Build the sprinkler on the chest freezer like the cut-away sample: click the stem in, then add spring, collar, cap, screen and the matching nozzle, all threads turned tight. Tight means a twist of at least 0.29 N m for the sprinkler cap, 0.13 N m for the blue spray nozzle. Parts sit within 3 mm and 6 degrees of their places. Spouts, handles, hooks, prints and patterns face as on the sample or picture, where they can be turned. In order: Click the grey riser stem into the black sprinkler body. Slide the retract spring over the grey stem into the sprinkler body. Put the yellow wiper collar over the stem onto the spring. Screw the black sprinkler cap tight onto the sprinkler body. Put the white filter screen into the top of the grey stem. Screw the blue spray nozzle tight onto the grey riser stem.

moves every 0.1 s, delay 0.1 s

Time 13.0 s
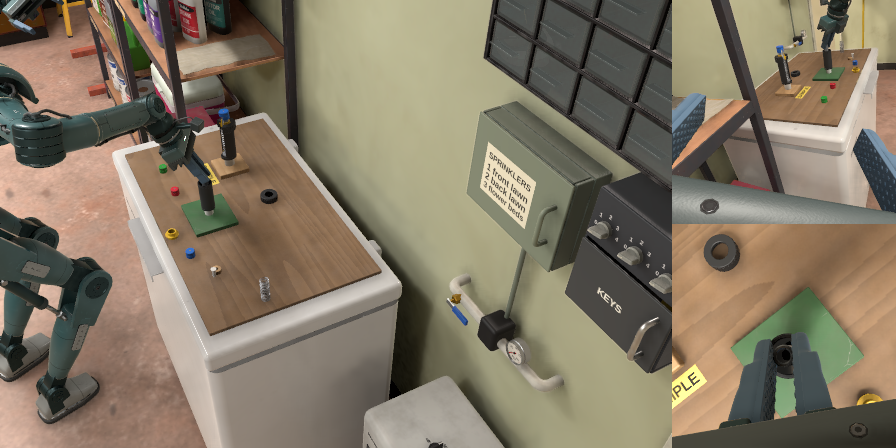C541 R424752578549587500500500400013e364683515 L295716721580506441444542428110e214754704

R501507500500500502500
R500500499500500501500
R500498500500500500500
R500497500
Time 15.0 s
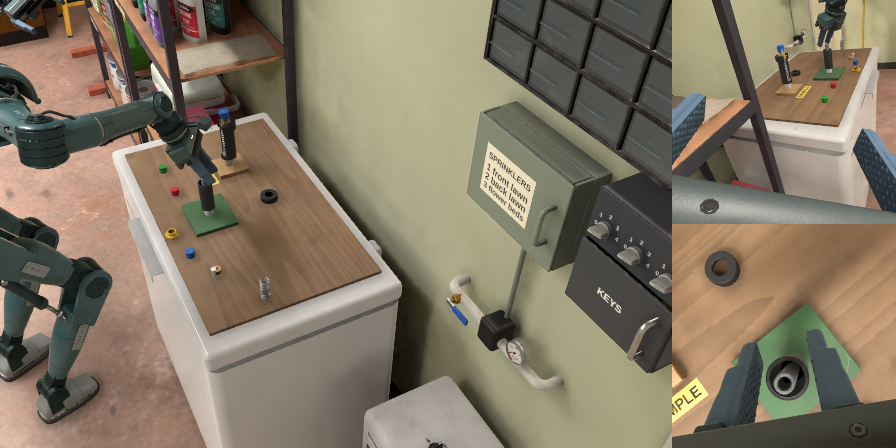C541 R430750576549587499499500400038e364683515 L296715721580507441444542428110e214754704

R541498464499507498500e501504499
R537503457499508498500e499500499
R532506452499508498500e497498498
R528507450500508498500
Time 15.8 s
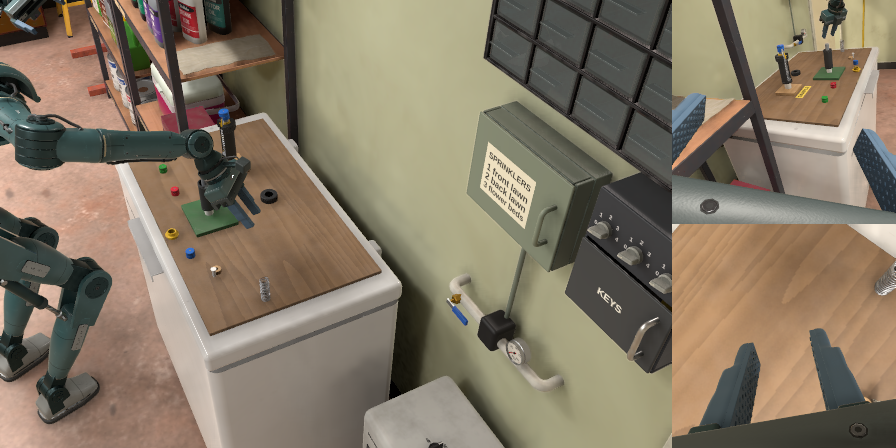C541 R456753538551585488477500403038e363683515 L296715721580507441444542428110e214753704

R506509444500507499500
R501508446500506499500
R500509458499504499500
R501511471499503499500
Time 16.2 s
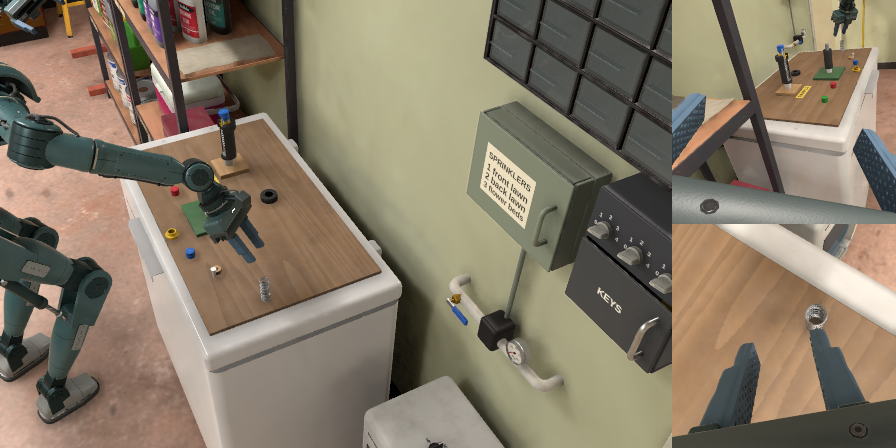C541 R458757515551584482468500405038e362682514 L296715721580507441444542428110e214753704

R505515484
R508516492
R506511498
hold
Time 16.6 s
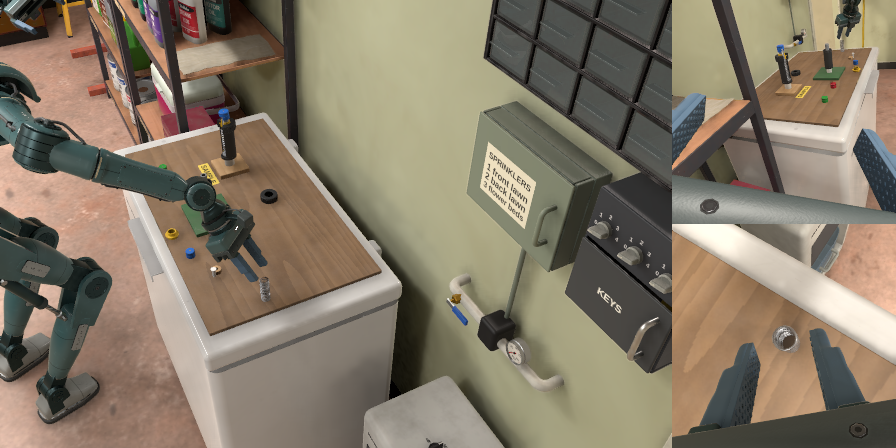C541 R460763509552584481466499406038e363685514 L296715721580507441444542428110e214753704

R500500500
hold
R501501500500500500494
R503506499
R506511498501500500500
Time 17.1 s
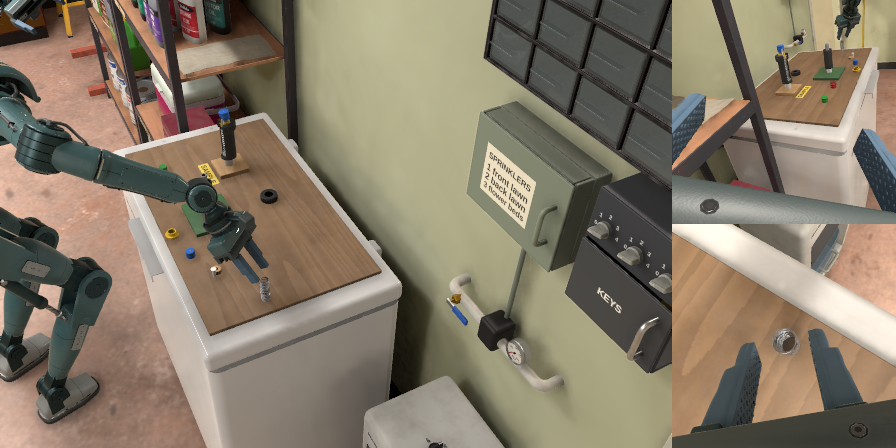C541 R460763509552583481466499406033e364685515 L296715721580507441444542428110e214753704

R507512498
R506509499
R503504499
R501502499
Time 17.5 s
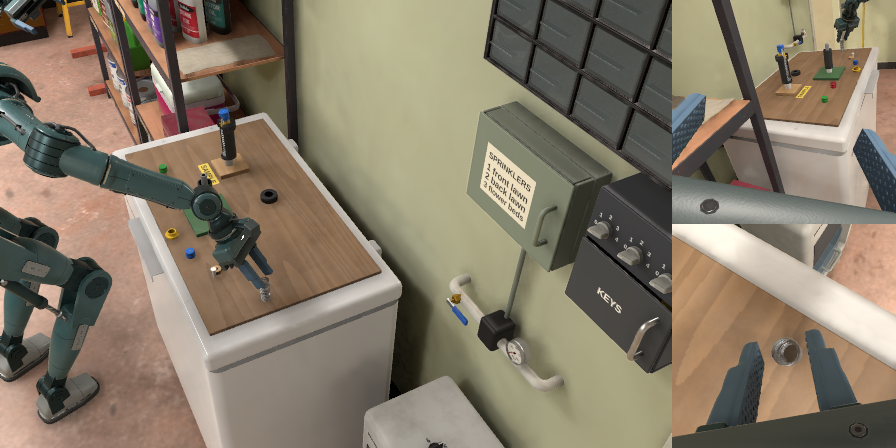C541 R463767508552584482466500406032e367689516 L296715721580507441444542428110e214753704

hold
R500500500
R500499500500500500486
hold
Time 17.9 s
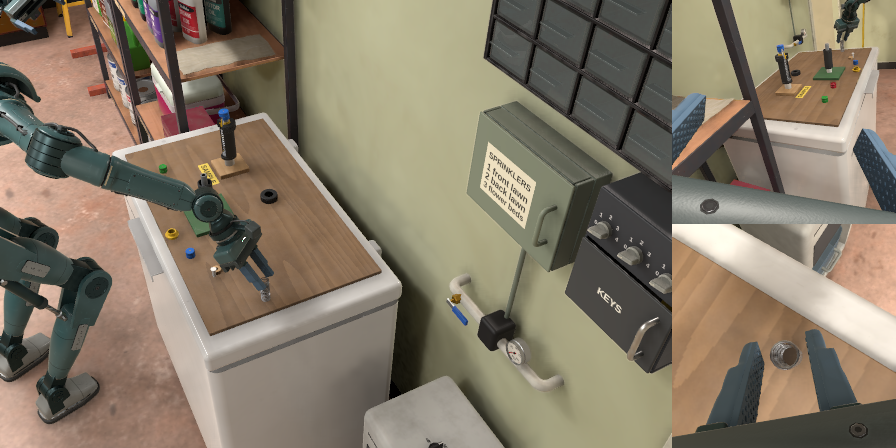C541 R463768508552584482466500406032e367689516 L296715721580507441444542428110e214753704

R500500500
hold
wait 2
R499488502e495498496
R497475505500499500500e489494492
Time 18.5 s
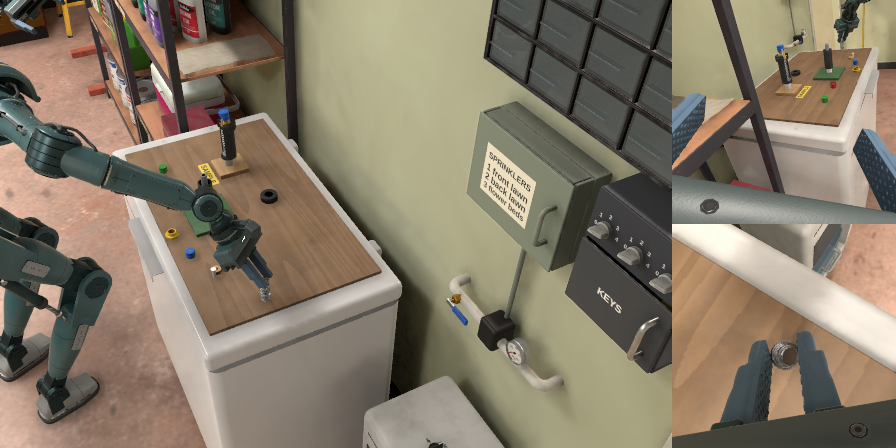C541 R463768508552584482466500406020e367689516 L296715721580507441444542428110e214753704

R491463514500493500500e481484489
R483460524500486500500e475478487
R478463532500482500500e472478487
R475469537500481500500e472483488
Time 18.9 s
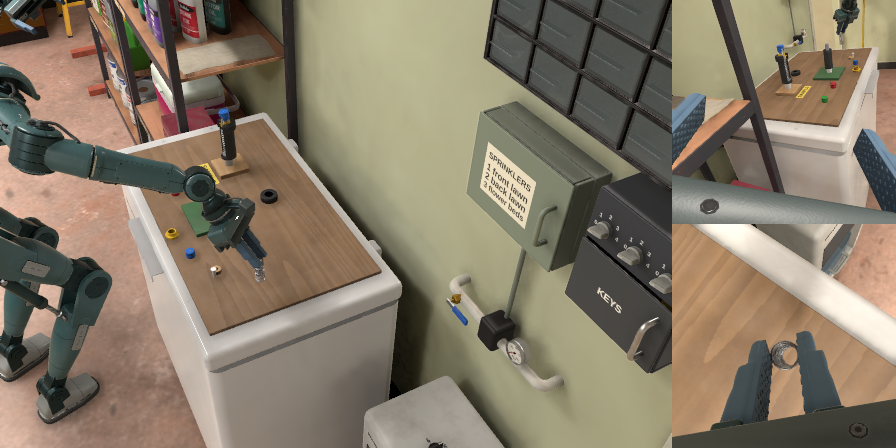C541 R458752515554584488479500402020e357681511 L296715721580507441444542428110e214753704

R473475540500480500500
R472478541500480500500
R471481541500480500500
R470483542501480501500
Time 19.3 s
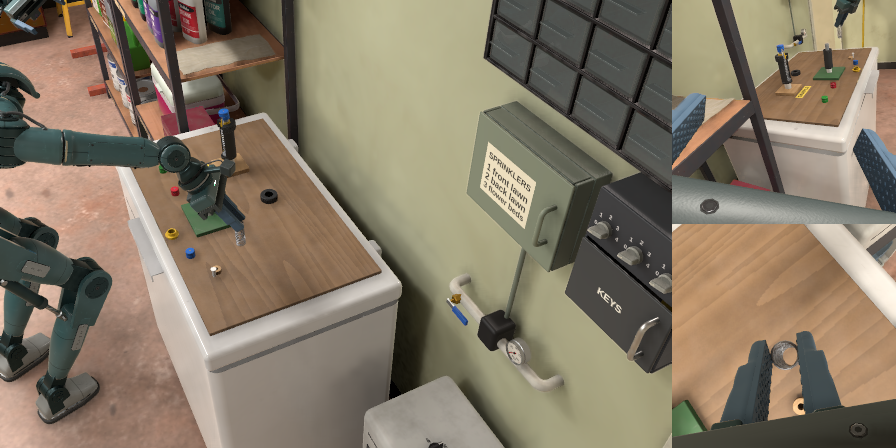C541 R448743530555583501503499400020e349676508 L296715721580507441444542428110e214753704

R470485543501480501500
R469487544500480500500e485501494
R468488545500480500500
R468489545501480501500
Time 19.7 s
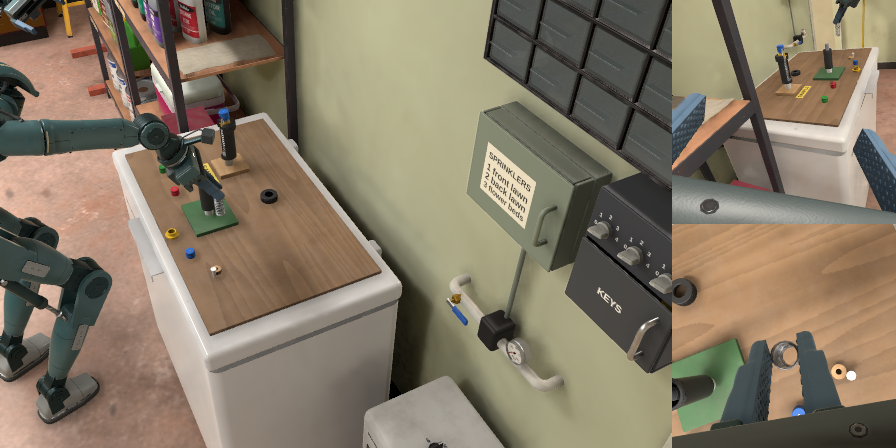C541 R435736548552584516532499405020e341674505 L296715721580507441444542428110e214753704

R467491545501480501500
R468494544500481500500
R473496536500485500500
R481498525501490501500
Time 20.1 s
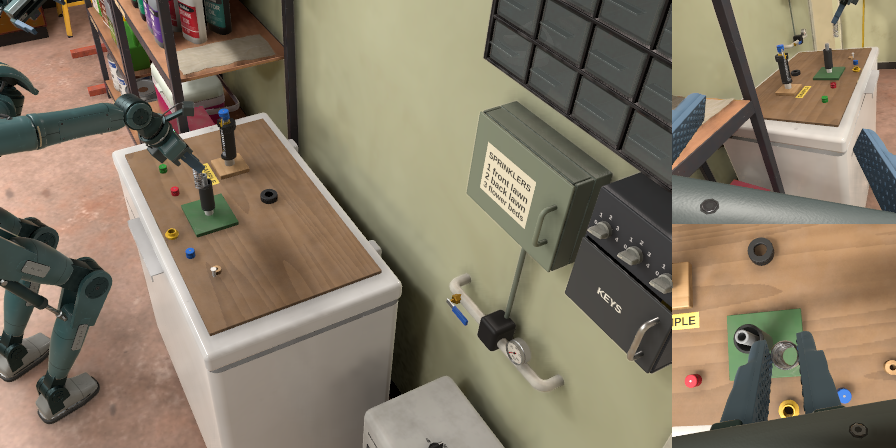C541 R422732567546584530557499418020e338675504 L296715721580507441444542428110e214753704

R491499513501495501500
R497500504
hold
R500500500
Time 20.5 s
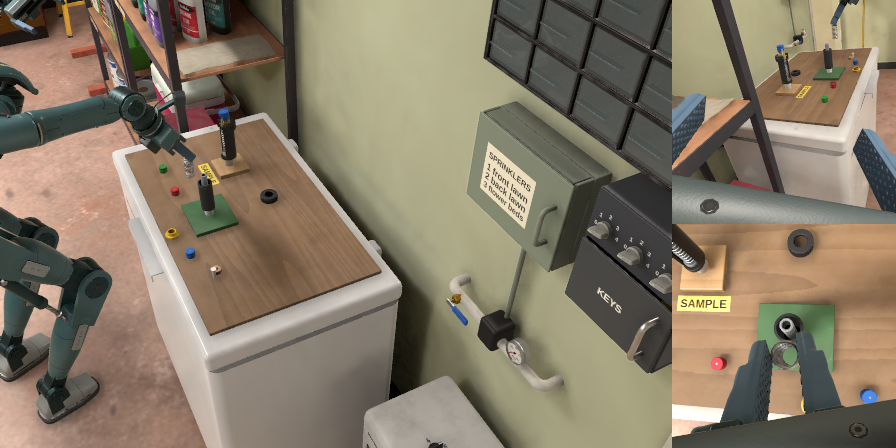C541 R417732573542584535565499424020e339675504 L296715721580507441444542428110e214753704

R501500501
R506501505
R511501509499500499500
R514501512e518506504
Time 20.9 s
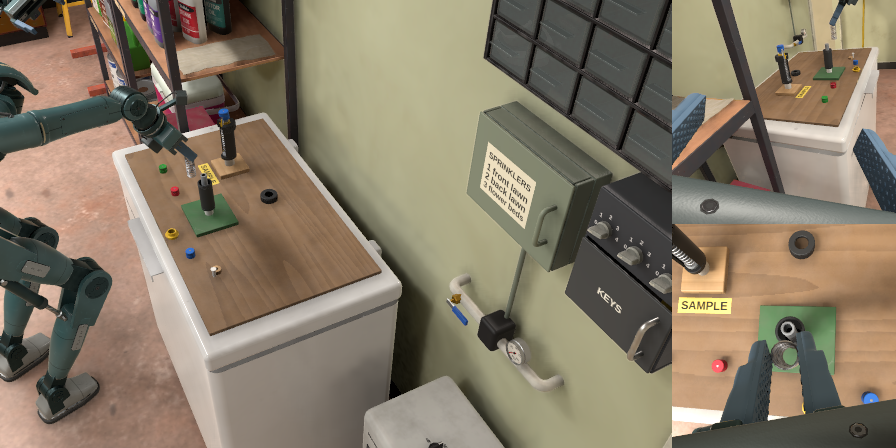C541 R419732575542584535565499424020e342675505 L296715721580507441444542428110e214753704

R513502511
R510506508
R506510505
R502514502
